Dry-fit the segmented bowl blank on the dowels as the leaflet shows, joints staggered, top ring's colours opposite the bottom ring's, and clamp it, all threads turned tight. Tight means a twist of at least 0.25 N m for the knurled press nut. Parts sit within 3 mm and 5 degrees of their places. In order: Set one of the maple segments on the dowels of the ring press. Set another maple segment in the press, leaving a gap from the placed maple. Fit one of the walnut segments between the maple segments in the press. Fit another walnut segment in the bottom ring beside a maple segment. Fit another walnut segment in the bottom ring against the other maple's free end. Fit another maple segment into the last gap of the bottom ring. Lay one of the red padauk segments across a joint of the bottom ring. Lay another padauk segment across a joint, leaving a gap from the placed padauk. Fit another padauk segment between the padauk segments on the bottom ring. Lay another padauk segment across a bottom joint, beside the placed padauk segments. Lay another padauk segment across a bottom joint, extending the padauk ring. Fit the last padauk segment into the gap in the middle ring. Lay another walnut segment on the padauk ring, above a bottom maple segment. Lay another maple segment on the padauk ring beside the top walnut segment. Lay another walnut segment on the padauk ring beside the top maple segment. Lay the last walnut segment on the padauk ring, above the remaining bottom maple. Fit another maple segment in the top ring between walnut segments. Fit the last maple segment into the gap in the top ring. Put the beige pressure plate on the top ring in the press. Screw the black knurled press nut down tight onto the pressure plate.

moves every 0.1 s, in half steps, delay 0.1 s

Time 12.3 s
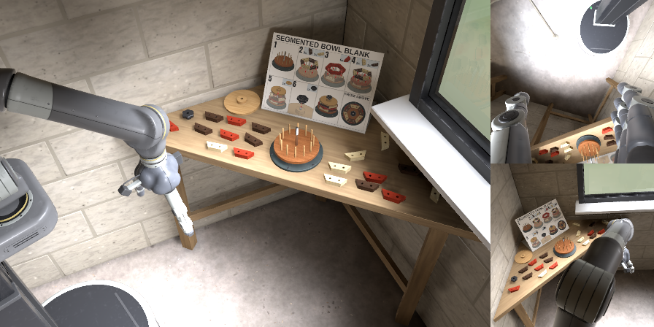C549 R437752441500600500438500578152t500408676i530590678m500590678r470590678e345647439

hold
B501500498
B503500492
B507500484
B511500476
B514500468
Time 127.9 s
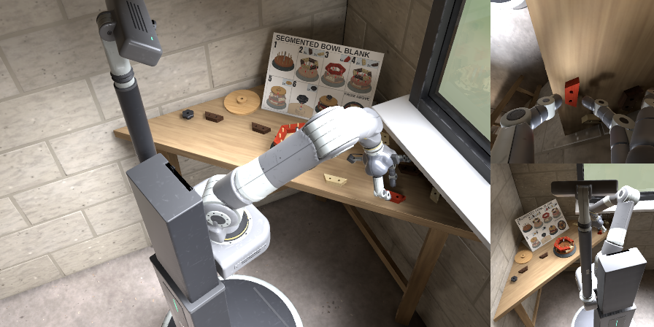C549 R601829509538591484546497589035t500469675i530625657m500528678r470625657e538704452

R500524500t500509500m500496500
R500516500
Rt500504500m500496500
Rt500504500m500496500
Rt500499500m500500501
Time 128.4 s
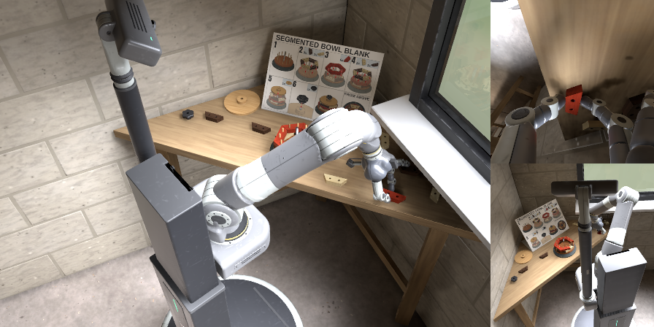C549 R601833509538591484546497589025t500476675i530625657m500524678r470625657e541706453

Rt500510497i500498502m500486495r500497503
R499502502t500520492i500495505m500470487r500493506
R494484505502504501500t500529487i500491508m500459478r500493506
R487464508502512501500i500491507m500461479r500492506
R474458515500528500500t500523490i500492506m500466484r500492506e486484517
R462466526500542500500t500517494i500492506m500474489r500492506e494492532
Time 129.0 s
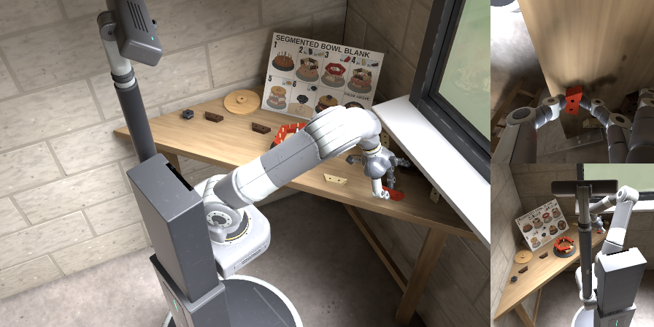C549 R600830510537591483549496587020t500478675i530617664m500522677r470618663e539704454

R456476532500552500500t500514495i500492505m500477491r500492505e501498544
R449480534498558499500t500517493i500492505m500473488r500492505e503504551
R446482538498560499500t500521492i500494504m500469486r500492505
R444482539499562502500t500524490i500493504m500465483r500492505
R442482538499566502500t500526488m500462480r500492504
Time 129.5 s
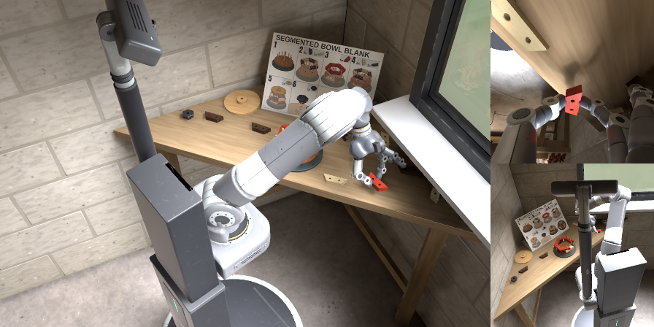C549 R587823518525591467585496553021t500478675i530606671m500522677r470606671e538704465

R442482536499566502500t500527488i500498501m500460479e509514538
R444482539500566500500i500498501e509514530
R444480537500566500500t500526488i500498501r500496502e506512527
R442482536499566502500e504510522
R442482536499564502500m500461480r500497501e503508516
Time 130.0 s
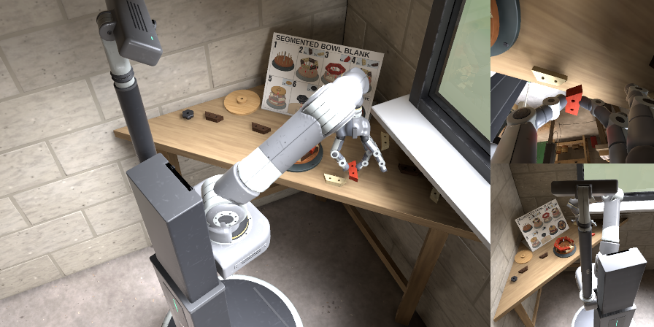C549 R570817528501591459600495492020t500479675i530600674m500522677r470597675e539706475

R443482534499564502500e502504507
R443480534502566501500
R443480534502566501500
R444482533499564502500e497494489
R446484531499562502500e497492484
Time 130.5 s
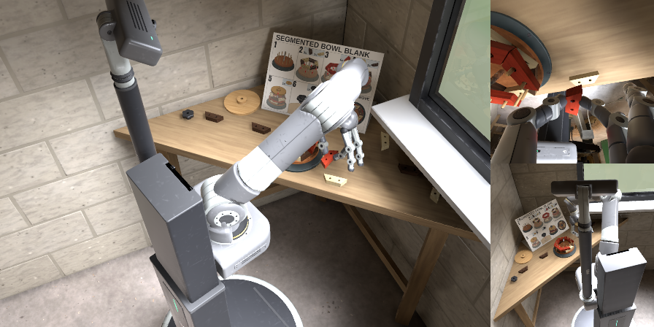C549 R553812538477591467575496434020t500479675i530599675m500522677r470594676e539706477

R449484530502558501500e491486482
R452486527502554501500e485482481
R457490524502550501500e485482481
R464494520502540501500
R475498513502530501500
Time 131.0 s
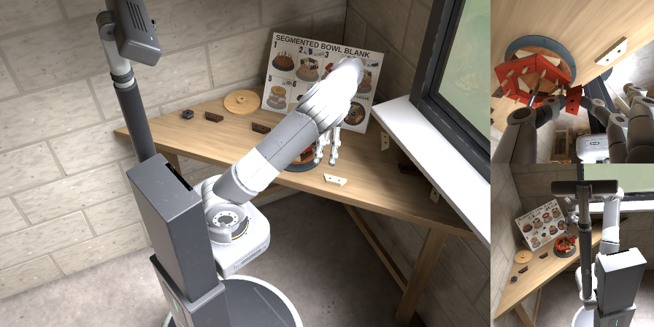C549 R539808547463591484530496405020t500479675i530599675m500522677r470594676e536702473

R482506509502520501500
R490510505502512501500
R495506503500506500500t500523490i500498500m500465483
Rt500517493i500497501m500472488r500497501
R500500500t500512496i500495502m500480493r500495502
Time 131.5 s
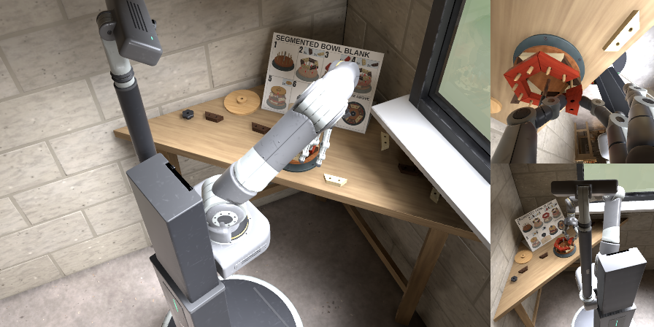C549 R534809549460591491512496401020t500478675i530598675m500522677r470594676e534701472

Rt500511497i500495502m500482494r500498501
Rt500511496i500496501r500501500
Ri500499500
hold
Rt500511496m500483494r500501499
hold
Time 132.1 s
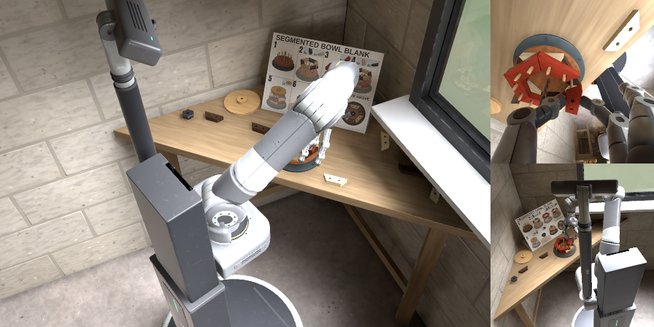C549 R534809549460591491512496401021t500478675i530593677m500522678r470593677e534701472

R497500501501498503500
R496500501503496505500
R497502501t500510496i500501500m500484494r500501500
R500506500
R500512500
R498518499
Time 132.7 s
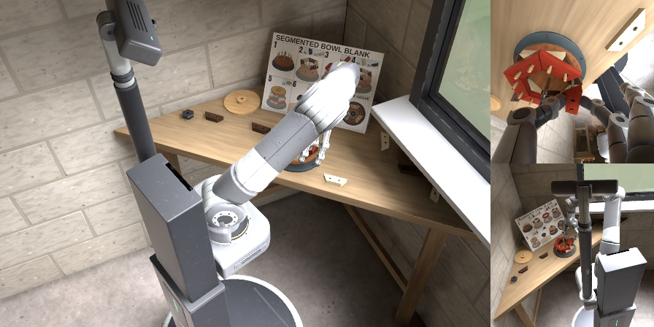C549 R534810549459591492514497401021t500478675i530594677m500522678r470595676e535702472

R500524500
R499528497t500512496m500480493e514516502
R499528497m500482493e516516501
R498528499
R498520499
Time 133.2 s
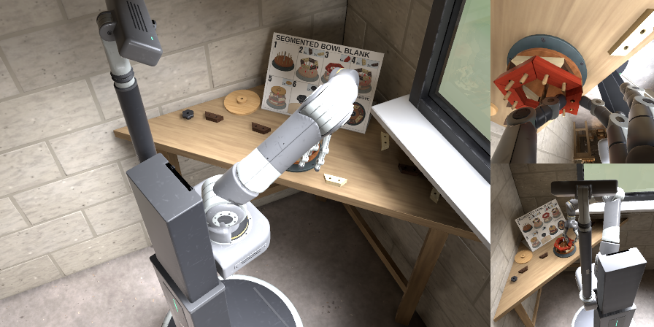C549 R534816549458591492514497401021t500478675i530594677m500522678r470595676e538705473

R498512499
hold
Rt500509497m500486495r500499500
Rt500510497m500485495
Rm500483494
Rt500508497m500487495r500501500
Rt500503499m500495499
R498500499t500499500m500501500r500500501
R498498499t500498500m500502500r500499500
R498494499t500497500m500503500
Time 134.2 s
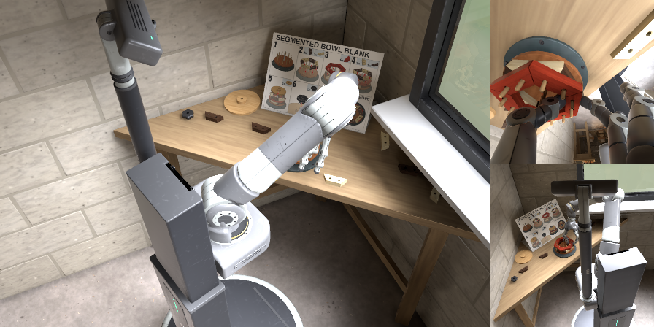C549 R534819549459591492514497401023t500477675i530594677m500523678r470595676e539706473

R501474498t500496500m500504500
R500450500500498500500t500495500i500502499r500503499
R494426505501494498500i500511494m500502500r500512494e469470490
R486412510501490496500t500497500i500517491r500517491e462466494
R469414524501476492500i500519488r500517490e457466511
